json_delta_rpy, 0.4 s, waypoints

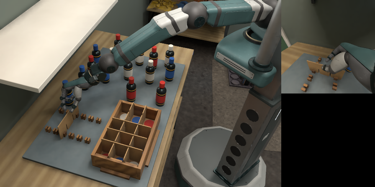R 320 797 909, -31 53 -79, 86 51 0, 6, tips 15 32 124, 16 62 126, 6 44 74. Base. Camera -409 1058 1690, 55 -47 -69, -62 -78 4

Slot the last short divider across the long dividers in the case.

{"arm": {"position": {"x": 0.8, "y": 2.8, "z": -20.6}, "rotation": {"roll": -0.5, "pitch": 0.1, "yaw": 0.0}, "grip": 0.00, "thumb": {"thumb_x": 0.0, "thumb_y": 5.0, "thumb_z": 0.0}, "index": {"index_x": 1.0, "index_y": -6.0, "index_z": 0.0}, "middle": {"middle_x": -0.1, "middle_y": -0.6, "middle_z": -0.4}}}
